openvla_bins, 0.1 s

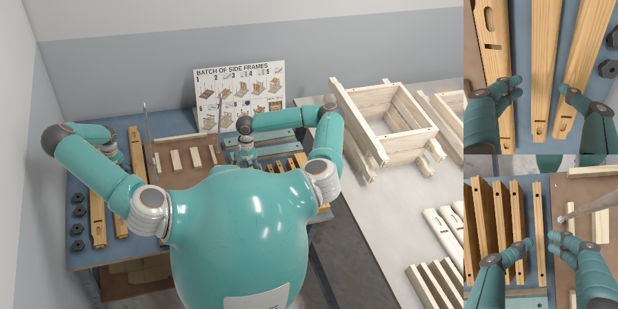R 52 94 1565, 1 85 53, -97 14 -20, 22, tips 0 -20 144, 12 19 146, -12 19 146. L -456 86 1571, -8 65 76, -95 17 -24, 58, tips 0 38 145, 12 -37 146, -12 -37 146. Base. Camera 1360, 7 -65 -76

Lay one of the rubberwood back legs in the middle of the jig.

128 128 128 128 128 128 55 128 128 128 128 128 128 128 128 128 128 128 128 128 128 128 118 128 128 128 128 128 128 128 128 128 128 128 128
